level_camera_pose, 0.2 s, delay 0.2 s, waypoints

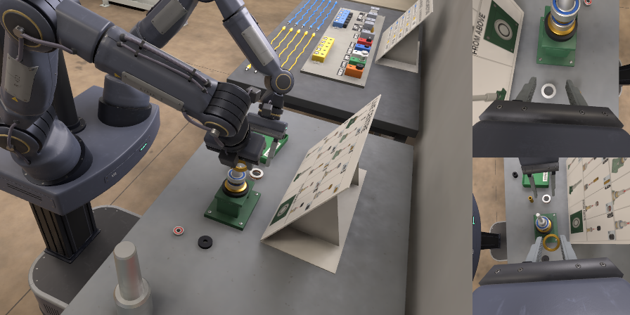R 53 522 620, 19 87 46, 92 0 -38, 35. L 113 670 811, -19 87 -46, -92 0 38, 60. Base. Camera 747, 5 64 77, 100 -8 0
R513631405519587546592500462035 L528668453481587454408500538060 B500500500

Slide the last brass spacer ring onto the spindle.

R513631421519587546592500462000 L530677456482587455407500537060
